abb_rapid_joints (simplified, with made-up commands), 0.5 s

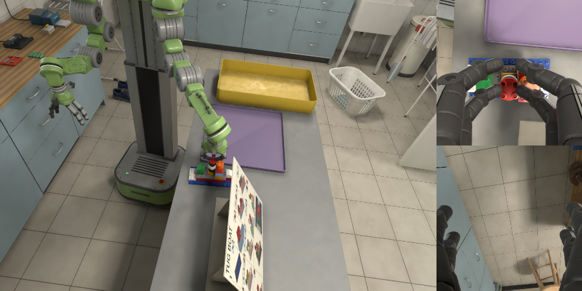R joints -5 -37 95 59 110 160 25, 428 -167 107, 0 0 -100, 0 100 0, 126, tips 18 -74 147, 18 74 147, -18 74 147, -18 -74 147. L joints 36 48 42 6 61 -160 -47, 475 526 135, -38 -8 -92, -19 98 -1, 13, tips 18 14 146, 18 -14 146, -18 -16 147, -18 17 147. Torso joints 739. Base. Camera 1300 673 1044, -69 -11 -71, -24 97 8
T_ROB_R: MoveAbsJ [-5.0,-37.3,95.2,59.0,109.6,159.8,24.7], v10, fine, tool0;
T_ROB_R: g_MoveTo 126.1;
T_ROB_R: Set_thumb [18.4,-73.8,146.7];
T_ROB_R: Set_index [18.4,73.6,146.7];
T_ROB_R: Set_middle [-18.4,73.6,146.7];
T_ROB_R: Set_ring [-18.4,-73.6,146.7];
T_ROB_L: MoveAbsJ [35.5,48.4,41.9,5.9,60.9,-160.3,-46.7], v10, fine, tool0;
T_ROB_L: g_MoveTo 12.7;
T_ROB_L: Set_thumb [18.5,14.3,146.3];
T_ROB_L: Set_index [18.4,-14.4,146.3];
T_ROB_L: Set_middle [-18.4,-16.4,147.2];
T_ROB_L: Set_ring [-18.4,17.1,147.0];
Set_torso [739.0];
Set_base [0.0,0.0,0.0];

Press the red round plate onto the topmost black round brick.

T_ROB_R: MoveAbsJ [-5.0,-37.7,95.4,59.3,109.6,159.8,24.6], v10, fine, tool0;
T_ROB_L: MoveAbsJ [35.6,48.8,41.6,5.6,61.0,-160.3,-46.7], v10, fine, tool0;
T_ROB_L: g_MoveTo 30.4;
T_ROB_L: Set_thumb [18.4,25.3,146.3];
T_ROB_L: Set_index [18.4,-25.5,146.3];
T_ROB_L: Set_middle [-18.4,5.5,133.5];
T_ROB_L: Set_ring [-18.4,-4.3,134.3];
Set_base [0.2,0.1,0.0];
